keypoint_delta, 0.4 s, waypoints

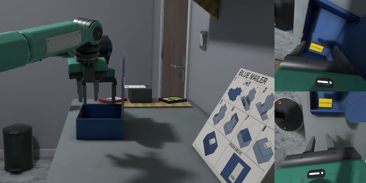R -148 221 1061, -2 97 25, 97 -5 25, 36. L -137 281 1288, 0 100 0, 97 0 24, 96. Base. Camera 1255, 0 19 98, 100 -2 0

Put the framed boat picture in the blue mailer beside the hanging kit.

R500500500500500499500500499 L489497624477500547524499454 B500500500
